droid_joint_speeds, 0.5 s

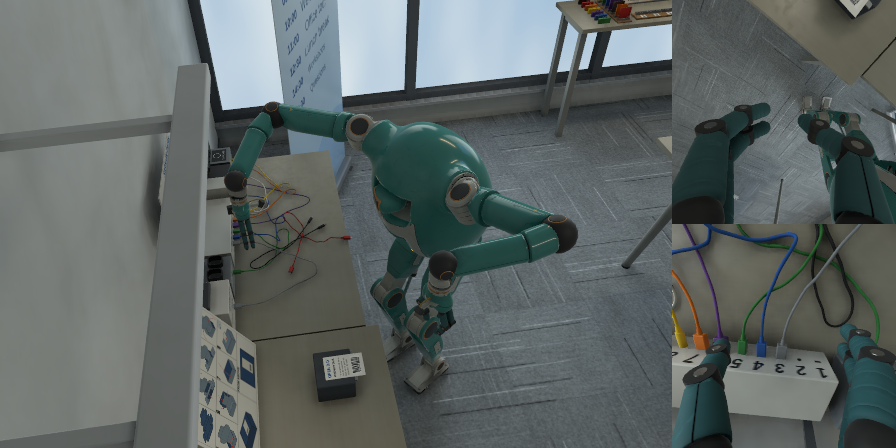R joints 82 83 -73 97 91 -76 -35, 494 -381 837, 0 -2 -100, 35 93 -2, 124, tips 0 -71 147, 12 70 148, -12 70 148. L joints 84 115 -61 122 -69 82 -60, 361 404 986, 1 -5 -100, 1 -100 5, 30, tips 0 24 145, 12 -23 146, -12 -23 146. Torso joints 432. Base. Camera 1141 1067 2312, -43 -59 -69, -78 62 -5

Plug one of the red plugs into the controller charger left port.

[0.01, -0.02, 0.01, 0.12, -0.04, -0.01, -0.01, 0.13, 0.000, 0.022, -0.002, 0.000, -0.023, -0.001, 0.000, -0.024, -0.001, 0.00, 0.00, 0.00, 0.00, 0.00, 0.00, 0.00, 0.76, 0.000, 0.000, 0.000, 0.000, 0.000, 0.000, 0.000, 0.000, 0.000, 0.000, 0.000, 0.000, 0.000]
